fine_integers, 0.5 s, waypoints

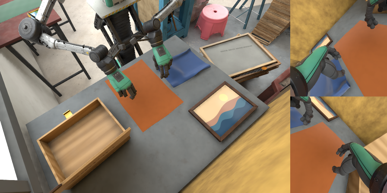R 507 -279 884, 5 0 -100, 99 16 4, 45, tips 15 17 125, 24 77 126, 6 77 125, -10 40 66, -21 40 59. L 511 -83 883, 5 -1 -100, -98 18 -5, 46, tips 15 -16 124, 23 -77 126, 7 -77 125, -10 -40 66, -21 -40 59. Base. Camera 894 -417 1537, -42 25 -87, 60 80 -6
50687,-27904,88396,20182,23595,421,4484,1535,1685,12456,2380,7678,12551,635,7660,12521,-1028,4043,6577,-2145,3959,5915,51113,-8298,88256,-19910,23919,-605,4563,1493,-1640,12433,2342,-7664,12574,663,-7742,12514,-975,-4046,6607,-2109,-3954,5894,0,0,0

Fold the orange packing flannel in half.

51312,-30822,83367,20294,23729,83,4498,1517,1628,12390,2334,7693,12476,661,7640,12526,-1040,4029,6541,-2118,3962,5921,51882,-11090,83313,-20029,24060,-306,4557,1492,-1650,12434,2339,-7670,12572,666,-7769,12495,-989,-4086,6521,-2085,-3955,5908,-4,-7,-2
